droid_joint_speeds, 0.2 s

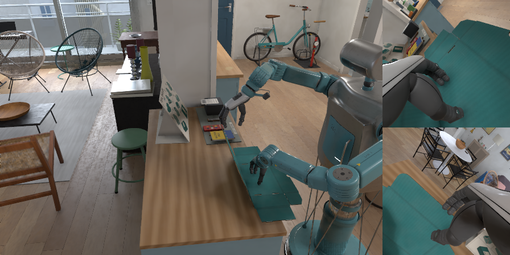R joints 113 15 -88 76 72 -77 60, 614 -28 1138, 2 5 -100, 100 7 2, 49, tips 15 16 124, 21 81 126, 4 79 126. L joints 79 27 -86 87 92 -50 -38, 499 23 878, 9 0 -100, -1 100 0, 62, tips 15 -8 124, 21 -84 125, 4 -85 125. Torso joints 299. Base. Camera 876 1012 1737, -7 -86 -50, -100 9 -2

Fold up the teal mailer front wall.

[-0.07, 1.08, 0.24, 1.56, 0.01, -0.09, 0.75, 0.16, 0.000, -0.054, 0.003, -0.002, 0.056, 0.003, -0.003, 0.054, 0.001, 0.00, -0.06, 0.04, -0.16, 0.07, -0.04, -0.12, 0.35, 0.000, 0.000, 0.000, 0.000, 0.000, 0.000, 0.000, 0.000, 0.000, 0.000, 0.000, 0.000, 0.00]
